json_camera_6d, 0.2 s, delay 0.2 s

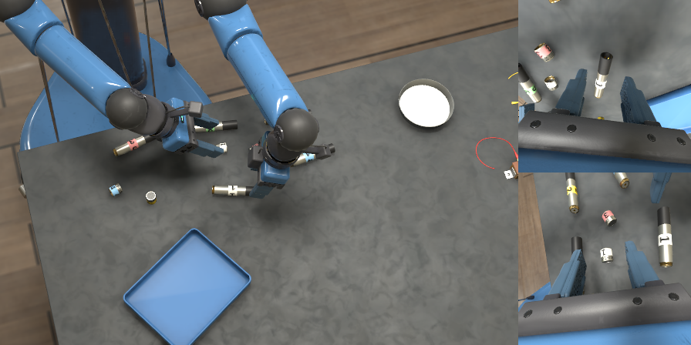R -94 -70 1682, 67 21 72, 17 89 -42, 55. L -2 15 1641, -30 40 87, -3 90 -43, 48. Base. Camera 1553, 4 -43 -90
{"right": {"position": [-0.094, -0.070, 1.682], "rotation": [0.727, -0.395, -0.562, 0.165, 0.895, -0.415], "gripper": 0.055}, "left": {"position": [-0.002, 0.015, 1.641], "rotation": [0.954, 0.151, 0.259, -0.027, 0.904, -0.427], "gripper": 0.048}, "base": [0.000, 0.000, 0.000]}

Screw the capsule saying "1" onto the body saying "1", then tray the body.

{"right": {"position": [-0.080, -0.056, 1.721], "rotation": [0.726, -0.396, -0.562, 0.164, 0.894, -0.418], "gripper": 0.040}, "left": {"position": [-0.009, 0.034, 1.683], "rotation": [0.953, 0.154, 0.260, -0.026, 0.899, -0.436], "gripper": 0.040}, "base": [0.000, 0.000, 0.000]}
